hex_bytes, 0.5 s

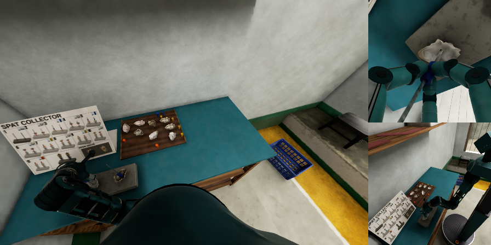R -437 569 153, -28 95 13, 55 27 -79, 8, tips 0 -12 152, 10 6 151, -11 6 152. Base. Camera 705, 0 77 64, 100 0 0

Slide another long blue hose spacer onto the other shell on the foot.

80E82286A800800800E6B80D74784C8D284D8556FA89C88B800800800
